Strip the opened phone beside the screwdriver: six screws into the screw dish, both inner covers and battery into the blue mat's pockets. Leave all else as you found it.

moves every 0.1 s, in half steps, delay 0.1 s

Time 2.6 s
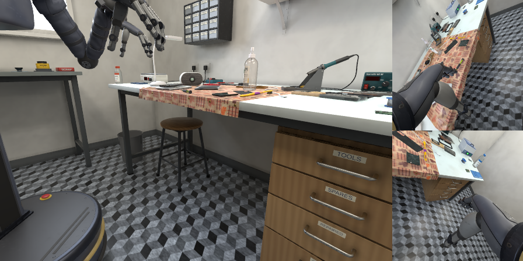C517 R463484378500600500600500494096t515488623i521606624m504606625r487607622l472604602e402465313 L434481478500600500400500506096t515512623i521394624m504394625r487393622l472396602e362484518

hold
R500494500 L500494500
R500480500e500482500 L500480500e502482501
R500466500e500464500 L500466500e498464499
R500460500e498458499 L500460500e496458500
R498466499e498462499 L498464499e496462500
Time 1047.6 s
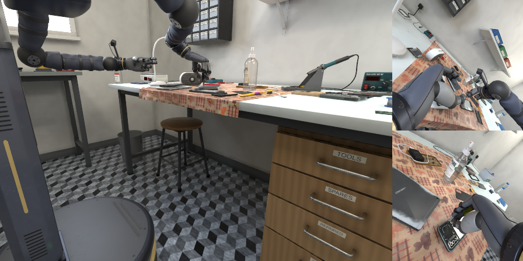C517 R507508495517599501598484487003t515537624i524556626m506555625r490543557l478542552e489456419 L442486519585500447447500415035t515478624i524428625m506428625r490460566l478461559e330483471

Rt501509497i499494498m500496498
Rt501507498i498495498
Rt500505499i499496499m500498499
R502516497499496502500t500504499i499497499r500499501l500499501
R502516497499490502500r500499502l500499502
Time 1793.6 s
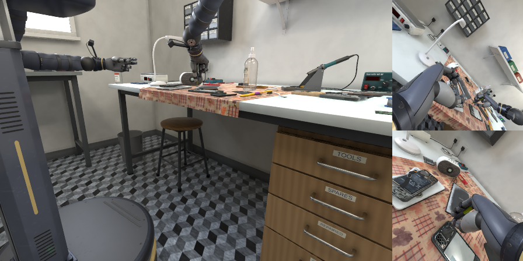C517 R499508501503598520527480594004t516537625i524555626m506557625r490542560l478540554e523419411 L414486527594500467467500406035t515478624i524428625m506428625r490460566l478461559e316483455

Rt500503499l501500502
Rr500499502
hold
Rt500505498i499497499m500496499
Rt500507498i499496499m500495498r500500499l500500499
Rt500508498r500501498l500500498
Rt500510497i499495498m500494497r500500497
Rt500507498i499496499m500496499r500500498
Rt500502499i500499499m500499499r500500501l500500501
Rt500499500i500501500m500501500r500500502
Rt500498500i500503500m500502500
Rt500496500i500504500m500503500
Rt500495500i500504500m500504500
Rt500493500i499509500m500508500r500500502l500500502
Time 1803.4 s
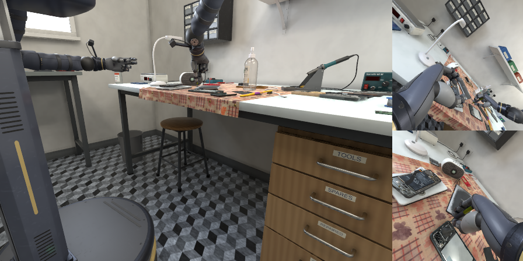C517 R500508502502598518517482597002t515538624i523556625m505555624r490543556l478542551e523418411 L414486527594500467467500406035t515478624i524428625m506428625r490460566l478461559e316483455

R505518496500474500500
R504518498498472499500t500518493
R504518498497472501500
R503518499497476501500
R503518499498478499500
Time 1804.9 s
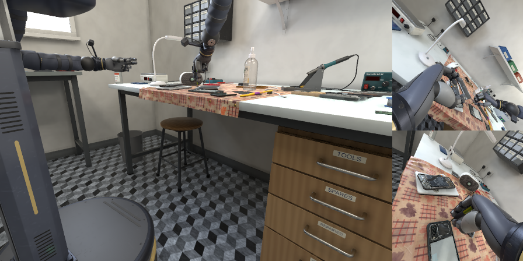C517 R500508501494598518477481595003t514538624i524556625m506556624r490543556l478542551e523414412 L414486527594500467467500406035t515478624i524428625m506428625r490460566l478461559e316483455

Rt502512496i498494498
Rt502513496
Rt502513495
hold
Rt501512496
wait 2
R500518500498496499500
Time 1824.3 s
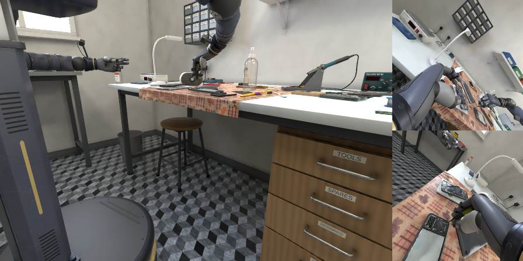C517 R501506502487598511429482568004t514536624i524556626m506554625r490542556l478542551e517452405 L403486529597500475475500403035t515478624i524428625m506428625r490460566l478461559e312483448

R502506501t501504499r500499503l501499503
Rt501506499
R500504500t501505498i499496498r500499502
Rt501504499l500499501
R500502500t501503499r500500502l500499502
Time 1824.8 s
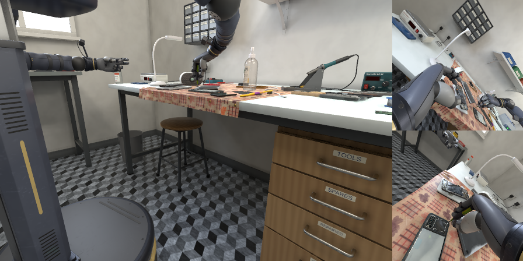C517 R501508502487598511429482568005t515536624i524556626m507555626r490541560l479541554e517453406 L403486529597500475475500403035t515478624i524428625m506428625r490460566l478461559e312483448

R500502500
R500502500t501507498i499495499m499498499
Rt501508498r499500499l500501499
Ri498494498r499501497l501501498
R500502500m500498499
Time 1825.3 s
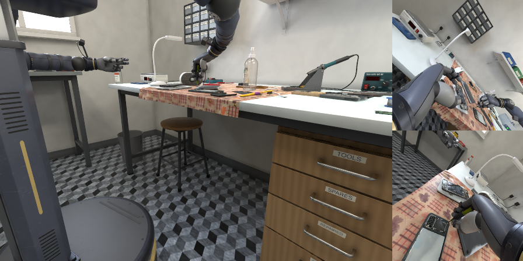C517 R501508502487598512429482568004t515536624i525556626m506554625r490541561l478540555e517453406 L403486529597500475475500403035t515478624i524428625m506428625r490460566l478461559e312483448

Rt501506498i498495498l500500498
Rt501505499m500499500l500500499
Rr500500501l500500501
hold
Rt501504499i499496499
Rr500499501
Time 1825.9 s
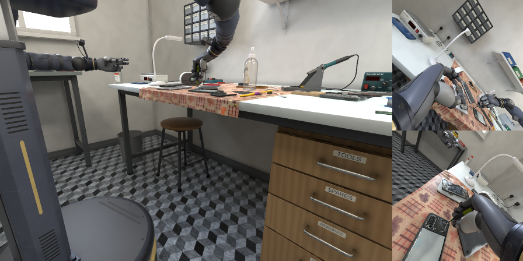C517 R501508502487598511429482568004t515536625i524557626m506554626r490542560l478541554e517453406 L403486529597500475475500403035t515478624i524428625m506428625r490460566l478461559e312483448

Rt501503499r500499502l501499501
Rt501502499i500496499l501499502
Rr500500502
Rr500500502
Rl500500501
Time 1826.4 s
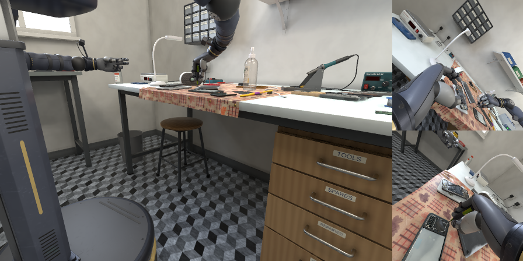C517 R501508503487598512429482568005t515535624i524556626m506554626r490541562l479540556e517453406 L403486529597500475475500403035t515478624i524428625m506428625r490460566l478461559e312483448

Rt500505498i499496498
Rt500506498r500500499l500500499e504492500
Rr500500498e514474504
Rt502510497i498494498m500497498r500500497l501501498e518462505
Rt502515495i498492497m500495497l501501498e519460507
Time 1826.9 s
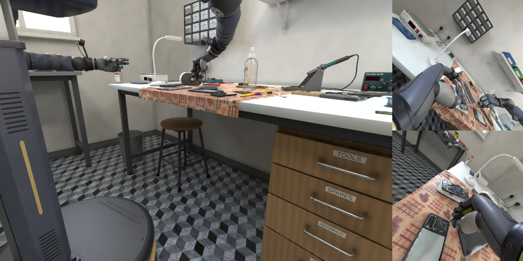C517 R501508503487598511429482568004t514536624i525556626m506554626r490541562l478540556e518450406 L403486529597500475475500403035t515478624i524428625m506428625r490460566l478461559e312483448

Rt502516495i498491497m500494497r500501497l501501498e518460509
Ri498490497l500500498e515460510
Rr500501497l500500498e511460512
Rt502513496i497491497m500497499l500500498e509462515
Rt502510497i497492497m500498499r500501498l500501498e507464514
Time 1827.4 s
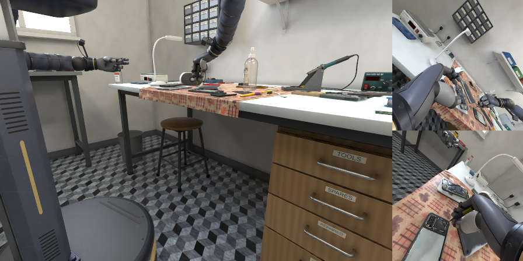C517 R501508502487598511429482568002t514537624i525556626m506552625r490542558l478541553e523439409 L403486529597500475475500403035t515478624i524428625m506428625r490460566l478461559e312483448

Rt502507498i498494498m500499500e506464516
Rt502505499i498494498m500501500e504464519
Rt502504499i499495498r500500501l501500501e503466518
Rt502503499i499496498r500499502l501499502e501468517
Rr500499503l501499503e499468516
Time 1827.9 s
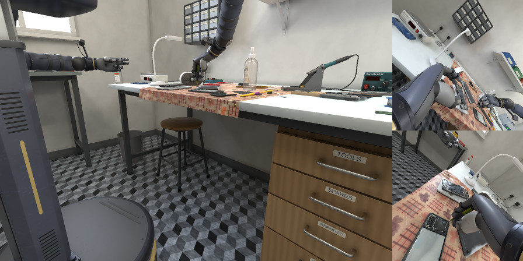C517 R501508502487598511429482568003t514536624i524556626m506553625r490543557l478541552e524429413 L403486529597500475475500403035t515478624i524428625m506428625r490460566l478461559e312483448

Rt501502500i499497499r500499504l500499503e497466519
Rt502506498i498495498e496470521
Rt502510497i498493498m500499500r499500500l500500499e495474523
R500502500500504500500r500500497e495474518
R498502499503516499500e504482493
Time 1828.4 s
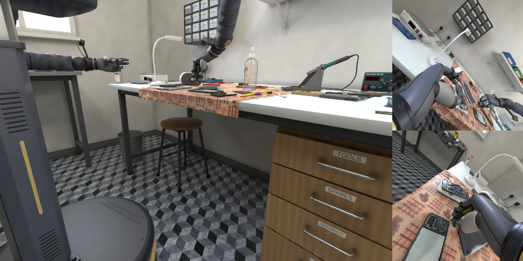C517 R501508502487598512429482569003t515537624i524557626m506553625r490541560l478540554e523420418 L403486529597500475475500403035t515478624i524428625m506428625r490460566l478461559e312483448

R498500496504528498500t502508498r500501497l500501498
R499500494503534499500t502507498
R499502497500536500500t502506498i498494498
R498502499500536500500t502504499m500501500r500500501l501500501
R498502499500534500500t501503499i498495498r500500502l501499502
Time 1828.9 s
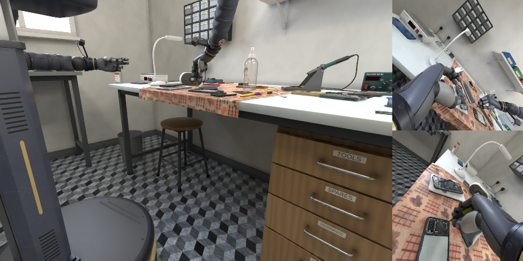C517 R501508502492598516451482585003t515537624i524557626m506553625r490542557l478541552e525415415 L403486529597500475475500403035t515478624i524428625m506428625r490460566l478461559e312483448

R498500499500534500500r500499503
R500500500500536500500l500499502
R499502502501536498500t502506498i499493498m501500500
R497500501501534498500t502509497i499492497m500498499r500501499l500500499
R498500499500534500500t502510497i498492497r500501498
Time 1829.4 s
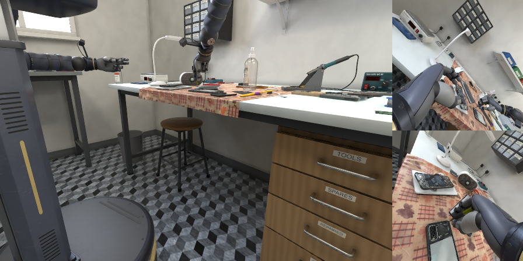C517 R501508502498598518482482597004t515536624i524557626m506554625r490541560l478540555e526412414 L403486529597500475475500403035t515478624i524428625m506428625r490460566l478461559e312483448

R498500499500534500500t502510497r500501497l501501498
R497500501500534500500t502510497l501501498e499510502
R497498501500534500500t502511497i498491497m500498499r500501498l500501498
R498498499500534500500e499522502
R497498501500534500500t502510497e499532497
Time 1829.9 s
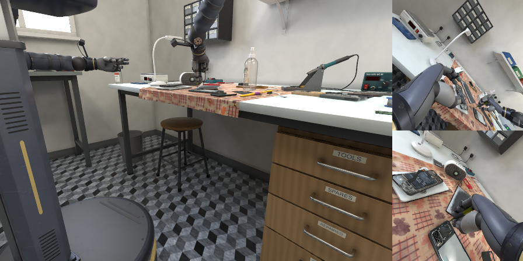C517 R500508502503598518515482597003t515537624i524557626m506553625r490543557l478541551e525413415 L403486529597500475475500403035t515478624i524428625m506428625r490460566l478461559e312483448

R497498501500536500500e497534501
R500498500501536498500t502507498i498493498m500499500e494534506
R498502499500534500500t502505498m501500500
R497498501500534500500t502504499i498494498r500499501l501500501
R496498502498534499500t501503499i499495498r500499502l501499502
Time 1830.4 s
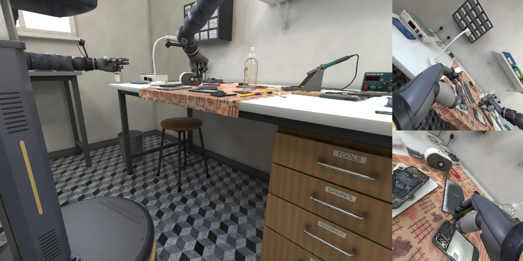C517 R500508501509598516547482587004t515537624i524557626m506554625r490543556l478541551e524421416 L403486529597500475475500403035t515478624i524428625m506428625r490460566l478461559e312483448

R497500501498534499500r500499503l501499503
R499498502500534500500t501503499r500499503l500499503
R499498502500532500500t501505498
R500500500501518498500t501507498i498494498
Rt501508498i498493498r499500499l500500499e496496509
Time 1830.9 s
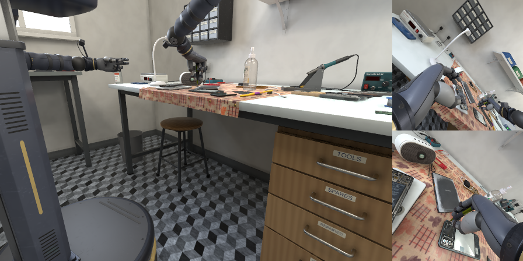C517 R500507502513598512571482568004t515536624i525557626m507554625r490541560l478540555e521426422 L403486529597500475475500403035t515478624i524428625m506428625r490460566l478461559e312483448

R500500500t501511497i498492497m499498499r499501498l500501498
Ri498491497m499497499r500501497l501501498
Rt502509497i498492497m500498499l501501498
Rt502507498i498493498r500501498l500501498
Rt502506498m500499500
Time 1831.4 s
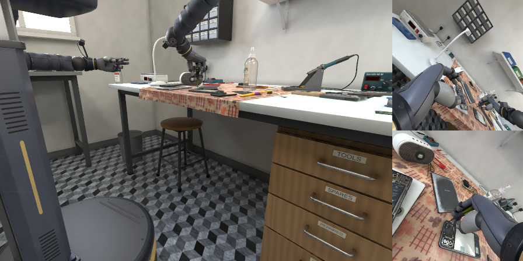C517 R500507502514598512571481568003t515537624i525557626m506553625r490542557l479541552e520425424 L403486529597500475475500403035t515478624i524428625m506428625r490460566l478461559e312483448

Rt502505498i498494498m500500501r499500500l500500501
Rt501504499r500499501
Rt501504499i499495498r500499503l501499502
R502500501t501503499l501499502
Ri499496499m500501500r500499503l501499502
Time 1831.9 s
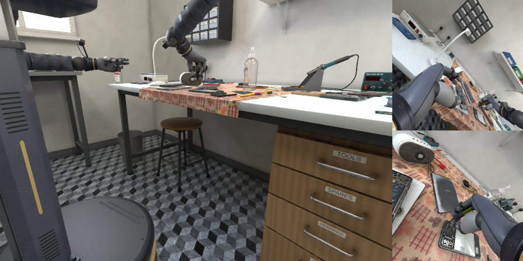C517 R500507502514598512571481568004t515536624i524557626m506553626r490542559l478541553e520425424 L403486529597500475475500403035t515478624i524428625m506428625r490460566l478461559e312483448

Rt501503500l500499502
Rt501504499r500499502l500499502
Rt501505499i499495498r500500501l500500501
hold
Rt501503499i499496498
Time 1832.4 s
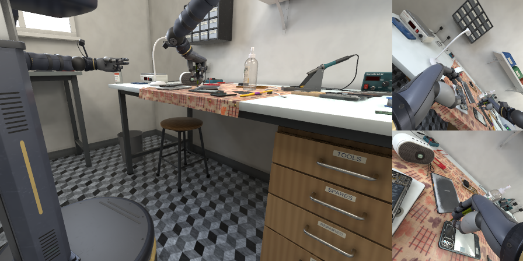C517 R500507502514598512571481568004t515536624i524557626m506554626r490541562l478540556e520425424 L403486529597500475475500403035t515478624i524428625m506428625r490460566l478461559e312483448

hold
Rt501502499r500500501l501500501
Rt501505499m500499499
Rt502509497i498494498m500497498r500500499l500500499
Rt502512497i498493498m500496498r500500497l500500498
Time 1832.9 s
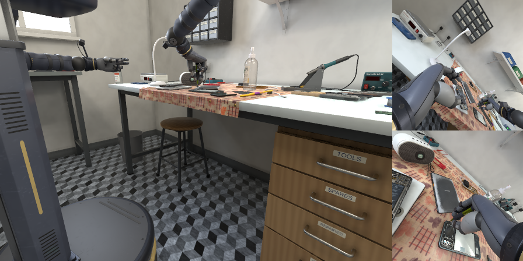C517 R500507502514598512571481568004t515536624i524557626m506554625r490541562l479540557e520425424 L403486529597500475475500403035t515478624i524428625m506428625r490460566l478461559e312483448

R501500498500492500500t502512496
R501500498499478502500i498492497r500501497l501501498
R501500498499470502500t502510497i498492497r500501497l501501498
R501500498500468500500t501508498i498493498m500497499l500501498
R503500499500468500500t501507498m500498499r500501498l500501498
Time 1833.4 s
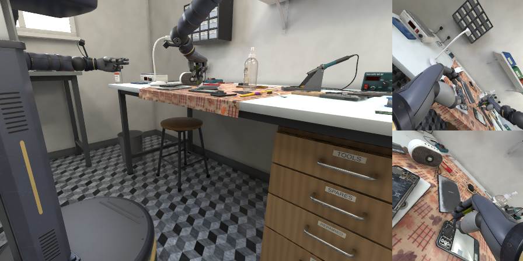C517 R500507502512598514558482579003t515537624i524557626m506554625r490542558l479541553e522424420 L403486529597500475475500403035t515478624i524428625m506428625r490460566l478461559e312483448

R502500501500468500500t501507498i499494498e512484477
R502500501500466500500t501505498m500499499r499500500
R503500499500466500500t501504499i499495498r500500502l500499502
R501500498499474502500t501503499r500499503
R503502499499484502500t501506499m500499500r500499503l501499503
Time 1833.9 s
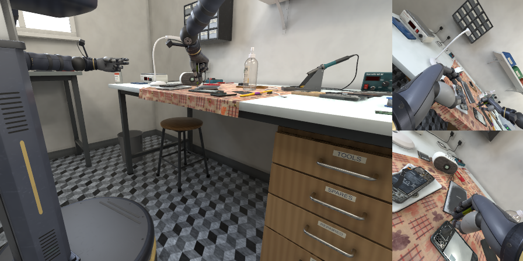C517 R500508502507598516531482593004t515536624i524556626m506554625r490542558l478541553e525421414 L403486529597500475475500403035t515478624i524428625m506428625r490460566l478461559e312483448

R502502501500492500500t501508497i499494498r500500501l501500501
R500502500t502509497m500498499r500501499l500500499
Rt501507498r500501498
hold
Rt502509498i498493498m500497499r500500499l500501499
Rt502510497r500501498
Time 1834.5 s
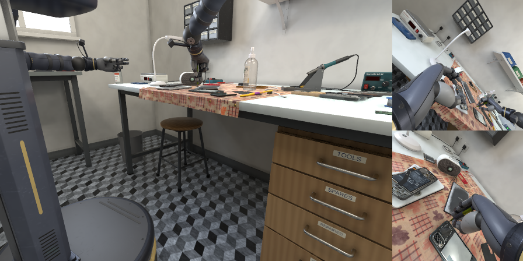C517 R501508502506598517526483595004t515537624i525556626m506554625r490542558l478541553e526420413 L403486529597500475475500403035t515478624i524428625m506428625r490460566l478461559e312483448

Rt502508498l501501499
Rt502506498i498494498m500498499
Rt501505499i498495498m500499500r500499501l501500500
Rt501504499i499495498r500499502l500499502
Rt501503499i499496499r500499503
Rt501502499m500500499r500499503l500499503
